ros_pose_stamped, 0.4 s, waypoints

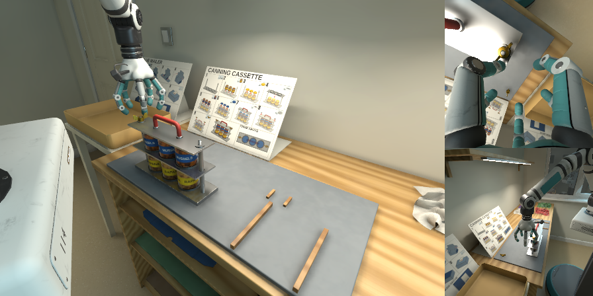R 347 500 1017, 0 0 -100, 6 100 0, 89, tips 0 -50 146, 50 -16 146, 32 43 147, -31 43 147, -50 -16 146. Base. Camera 227 -247 1252, 43 76 -48, 87 -49 -1
pose: {position: {x: 0.3467, y: 0.4997, z: 1.0168}, orientation: {x: -0.032, y: -0.999, z: 0.001, w: 0.001}}
gripper: {position: 0.0888}
thumb: {thumb_x: 0.0000, thumb_y: -0.0501, thumb_z: 0.1461}
index: {index_x: 0.0501, index_y: -0.0163, index_z: 0.1463}
middle: {middle_x: 0.0315, middle_y: 0.0433, middle_z: 0.1467}
ring: {ring_x: -0.0314, ring_y: 0.0434, ring_z: 0.1466}
little: {little_x: -0.0504, little_y: -0.0162, little_z: 0.1464}
base: {forward: 0.0000, left: 0.0000, turn_left: 0.000}

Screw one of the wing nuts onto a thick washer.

pose: {position: {x: 0.3450, y: 0.4777, z: 1.0170}, orientation: {x: -0.031, y: -1.000, z: 0.002, w: 0.001}}
gripper: {position: 0.0916}
thumb: {thumb_x: 0.0000, thumb_y: -0.0558, thumb_z: 0.1468}
index: {index_x: 0.0504, index_y: -0.0163, index_z: 0.1463}
middle: {middle_x: 0.0314, middle_y: 0.0430, middle_z: 0.1467}
ring: {ring_x: -0.0317, ring_y: 0.0430, ring_z: 0.1465}
little: {little_x: -0.0508, little_y: -0.0159, little_z: 0.1461}
base: {forward: -0.0001, left: 0.0000, turn_left: 0.000}
